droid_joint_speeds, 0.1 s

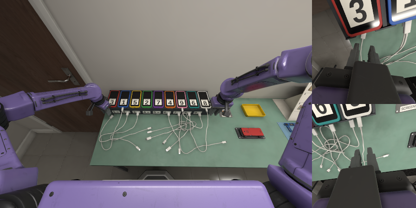R joints 137 14 -6 107 -4 -34 7, 472 -335 952, 0 0 -100, -2 -100 0, 18. L joints 101 53 50 93 -66 -68 26, 514 319 888, 1 0 -100, -47 -88 0, 25. Torso joints 837. Base. Head 0 55. Camera 122 0 1542, 57 0 -82, 0 -100 0

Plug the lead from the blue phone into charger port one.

[0.00, 0.01, 0.00, 0.00, 0.00, 0.00, -0.01, 0.81, -0.26, -0.11, -0.06, -0.16, -0.30, 0.43, -0.13, 0.73, 0.000, 0.000, 0.000, 0.00, 0.00, 0.00]
